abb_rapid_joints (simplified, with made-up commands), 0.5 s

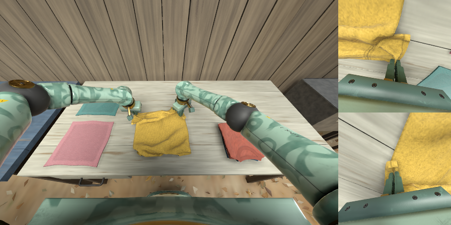R joints 69 3 -79 40 92 -89 23, 575 -75 801, 1 0 -100, -67 74 0, 3. L joints 88 29 -119 75 90 -55 72, 577 215 811, 26 1 -97, 0 100 1, 4. Torso joints 351. Base. Head 0 52. Camera 137 0 1380, 61 0 -79, 0 -100 0
T_ROB_R: MoveAbsJ [69.3,2.5,-79.2,40.4,91.6,-89.5,22.8], v10, fine, tool0;
T_ROB_R: g_MoveTo 3.1;
T_ROB_L: MoveAbsJ [87.7,28.7,-119.4,74.7,90.3,-54.8,71.8], v10, fine, tool0;
T_ROB_L: g_MoveTo 4.0;
Set_torso [351.0];
Set_base [0.0,0.0,0.0];
Set_head [0.0,52.1];

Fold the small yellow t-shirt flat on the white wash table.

T_ROB_R: MoveAbsJ [71.4,5.9,-81.2,46.7,94.0,-91.0,26.5], v60, fine, tool0;
T_ROB_R: g_MoveTo 0.0;
T_ROB_L: MoveAbsJ [87.6,28.6,-119.4,74.5,90.3,-54.7,71.6], v10, fine, tool0;
T_ROB_L: g_MoveTo 5.8;
Set_torso [351.9];
Set_base [0.1,-0.2,0.0];
